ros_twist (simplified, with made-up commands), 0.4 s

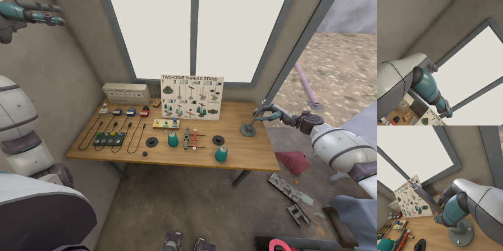R 748 -279 153, -13 91 -40, 99 14 -2, 25, tips 21 35 153, 29 81 155, 6 80 154. L 579 547 635, 69 -71 -14, -72 -69 -5, 85, tips 21 14 152, 22 -129 153, 8 -55 93. Base. Camera 118 15 752, 61 13 -78, 20 -98 0

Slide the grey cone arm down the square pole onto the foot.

right_twist: {linear: {x: 0.009, y: -0.063, z: 0.023}, angular: {x: 0.00, y: 0.00, z: 0.00}}
right_gripper: {position: 0.025}
right_thumb: {thumb_x: 0.000, thumb_y: 0.000, thumb_z: 0.000}
right_index: {index_x: 0.000, index_y: 0.000, index_z: 0.000}
right_middle: {middle_x: 0.000, middle_y: 0.000, middle_z: 0.000}
left_twist: {linear: {x: 0.000, y: 0.000, z: 0.000}, angular: {x: 0.00, y: 0.00, z: 0.00}}
left_gripper: {position: 0.085}
left_thumb: {thumb_x: 0.000, thumb_y: 0.000, thumb_z: 0.000}
left_index: {index_x: 0.000, index_y: 0.000, index_z: 0.000}
left_middle: {middle_x: 0.000, middle_y: 0.000, middle_z: 0.000}
cmd_vel: {linear: {x: 0.000, y: 0.000}, angular: {z: 0.000}}
